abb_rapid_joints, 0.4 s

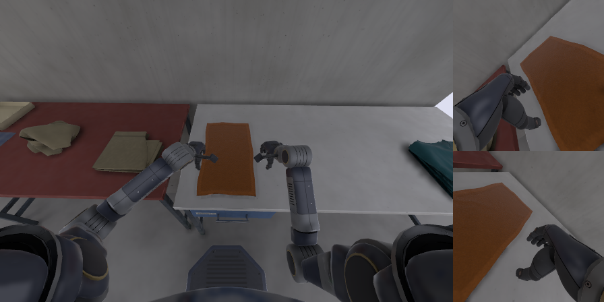R joints 14 13 -16 108 6 -78 -2, 506 -176 923, 9 1 -100, 99 12 9, 69, tips 15 5 124, 21 88 125, 4 88 126, -12 89 122, -28 91 109. L joints 48 43 -86 107 16 -74 44, 503 116 923, 9 -1 -100, -99 11 -9, 70, tips 15 -4 124, 21 -89 125, 4 -89 125, -13 -89 122, -28 -89 109. Torso joints 628. Base. Head 0 52. Camera 109 0 1482, 62 0 -78, 0 -100 0
T_ROB_R: MoveAbsJ [13.7,12.9,-16.1,107.7,6.1,-77.7,-2.3], vmax, fine, tool0;
T_ROB_R: g_MoveTo 68.9;
T_ROB_R: Set_thumb [15.2,4.5,124.3];
T_ROB_R: Set_index [20.7,88.5,125.4];
T_ROB_R: Set_middle [3.7,88.4,125.6];
T_ROB_R: Set_ring [-12.4,89.4,121.6];
T_ROB_R: Set_little [-28.1,91.1,108.6];
T_ROB_L: MoveAbsJ [48.3,42.8,-85.7,107.0,15.5,-74.3,44.4], vmax, fine, tool0;
T_ROB_L: g_MoveTo 69.7;
T_ROB_L: Set_thumb [14.7,-4.2,124.5];
T_ROB_L: Set_index [20.8,-88.8,125.2];
T_ROB_L: Set_middle [4.3,-89.1,125.4];
T_ROB_L: Set_ring [-12.6,-89.1,121.7];
T_ROB_L: Set_little [-27.5,-89.4,109.0];
Set_torso [627.8];
Set_base [0.0,0.0,0.0];
Set_head [0.0,51.6];

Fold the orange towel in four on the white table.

T_ROB_R: MoveAbsJ [8.9,22.3,-17.8,92.6,4.6,-73.7,3.6], vmax, fine, tool0;
T_ROB_R: Set_thumb [15.3,4.6,124.3];
T_ROB_R: Set_index [20.6,88.7,125.4];
T_ROB_R: Set_middle [3.8,88.6,125.6];
T_ROB_R: Set_ring [-12.3,89.1,121.5];
T_ROB_R: Set_little [-27.8,90.8,109.1];
T_ROB_L: MoveAbsJ [38.1,47.7,-79.3,91.3,21.6,-67.4,41.3], vmax, fine, tool0;
T_ROB_L: g_MoveTo 69.6;
T_ROB_L: Set_thumb [14.8,-4.3,124.5];
T_ROB_L: Set_index [20.7,-88.9,125.2];
T_ROB_L: Set_middle [4.3,-89.3,125.4];
T_ROB_L: Set_ring [-12.6,-88.8,121.6];
T_ROB_L: Set_little [-27.5,-91.4,108.0];
Set_head [-0.1,51.6];
